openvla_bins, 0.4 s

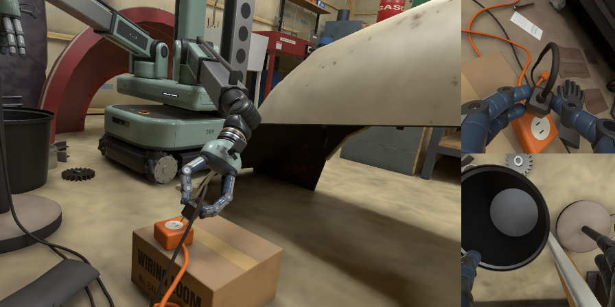R -651 -305 920, -11 96 24, 73 24 -64, 126, tips 0 -75 146, 12 74 147, -12 74 147. L -63 95 581, -39 74 -55, -80 -56 -19, 23, tips 0 22 144, 12 -15 146, -12 -21 146. Camera 449, 10 -96 -24

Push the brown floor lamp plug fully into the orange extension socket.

128 128 128 128 128 128 255 128 128 128 128 128 128 128 128 128 113 122 135 107 200 99 17 128 128 128 128 128 128 128 128 128
